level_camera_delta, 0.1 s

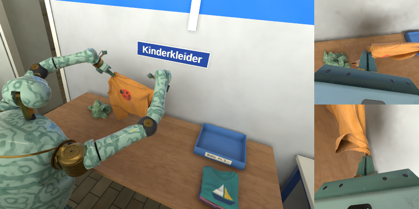R 57 512 1018, 2 77 64, 34 -61 72, 2. L -282 474 1176, 51 73 45, 69 -3 -73, 3. Base. Camera 1665, 3 51 86, 100 -6 0

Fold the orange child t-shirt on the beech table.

R488531479495500502498 L490525479499500500497 B500500500
